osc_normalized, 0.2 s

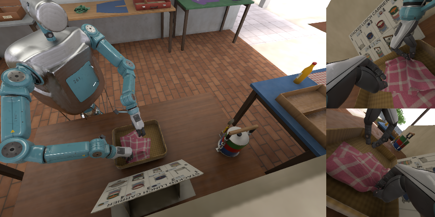R 536 -269 827, 0 -1 -100, 88 48 0, 0, tips 16 34 124, 22 48 125, 3 46 125. L 551 -131 880, 8 -14 -99, -84 53 -14, 5, tips 15 -36 124, 21 -56 126, 4 -56 125. Base. Camera 824 -481 1664, -21 58 -79, 94 35 1

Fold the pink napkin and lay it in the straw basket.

[0.000, 0.000, 0.000, 0.000, 0.000, 0.000, 1.00, 0.000, 0.000, 0.000, 0.000, 0.000, 0.000, 0.000, 0.000, 0.000, 0.141, 0.025, -0.110, -0.022, 0.143, 0.123, 0.98, -0.003, -0.006, 0.005, 0.000, -0.020, 0.005, -0.006, -0.008, 0.005, 0.000, 0.000, 0.000]
